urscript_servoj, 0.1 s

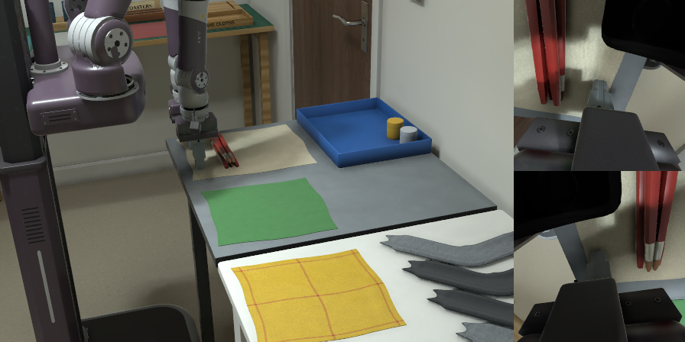R joints -32 28 54 106 1 -8 -59, 261 -64 16, 0 0 -100, 100 0 0, 0. L joints -32 14 75 91 40 0 -98, 265 62 16, 1 -1 -100, -100 1 -1, 0. Torso joints 761. Base. Camera 11 -1672 766, 21 88 -43, 96 -26 -5
servoj([-0.5566, 0.4946, 0.9351, 1.8479, 0.0122, -0.1398, -1.0236]) # right
rq_move(255) # right
servoj([-0.5535, 0.2375, 1.3004, 1.5855, 0.6953, 0.0050, -1.7181]) # left
rq_move(255) # left
set_torso([0.761])
set_base([0.000, 0.000, 0.0000])

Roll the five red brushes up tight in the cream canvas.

servoj([-0.5548, 0.4815, 0.9240, 1.8623, 0.1126, -0.1615, -1.1247]) # right
servoj([-0.5529, 0.2627, 1.2368, 1.6306, 0.6975, -0.0247, -1.7125]) # left
set_base([0.000, 0.000, 0.0001])
